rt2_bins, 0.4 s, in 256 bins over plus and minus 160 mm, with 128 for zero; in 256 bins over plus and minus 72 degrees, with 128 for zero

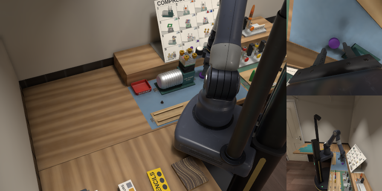R 196 -340 46, 14 2 -99, -18 98 0, 56. Base. Camera -31 794 964, 32 -63 -71, -89 -46 1

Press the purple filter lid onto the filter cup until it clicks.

0 127 128 105 128 128 128 125 128 128 128
